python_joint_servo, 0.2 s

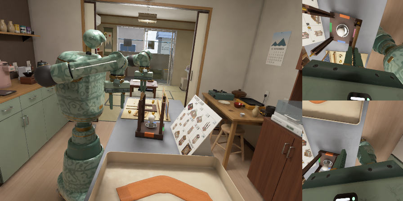R joints 119 75 -97 105 -127 129 43, 419 -418 1120, 0 0 -100, -86 -51 0, 40. L joints 110 -13 -86 55 -123 122 -62, 485 -107 1132, 1 0 -100, -100 -3 -1, 5. Torso joints 341. Base. Camera 678 -1165 1405, -12 95 -30, 99 15 7
right.servo_j([2.077, 1.310, -1.685, 1.830, -2.216, 2.257, 0.753])
right.gripper.move(0.040)
left.servo_j([1.921, -0.219, -1.495, 0.952, -2.142, 2.135, -1.086])
left.gripper.move(0.005)
torso.move(0.341)
base.move(0.000, 0.000, 0.000)

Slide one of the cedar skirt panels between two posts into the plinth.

left.servo_j([1.894, -0.210, -1.499, 0.976, -2.150, 2.113, -1.060])
left.gripper.move(0.006)
